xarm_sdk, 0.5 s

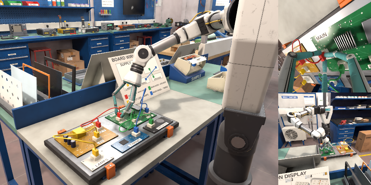R 478 -181 921, 14 44 -89, -95 -19 -25, 14, tips 0 -17 198, 3 2 195, -16 10 199. Base. Camera 36 580 1377, 39 -84 -37, -90 -43 2
arm.set_servo_cartesian([477.8, -181.0, 921.0, -164.4, 22.8, -72.4])
arm.set_gripper_position(66)
arm.move_thumb(0.0, -17.3, 197.9)
arm.move_index(2.8, 2.5, 195.4)
arm.move_middle(-15.7, 9.6, 198.9)
base.move(0.0, 0.0, 0.0)

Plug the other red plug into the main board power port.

arm.set_servo_cartesian([477.6, -178.6, 933.9, -173.1, 10.5, -74.9])
arm.set_gripper_position(82)
arm.move_thumb(0.0, -18.2, 197.9)
arm.move_index(4.8, 3.4, 195.2)
arm.move_middle(-16.7, 9.9, 198.7)
base.move(0.2, 0.0, 0.0)
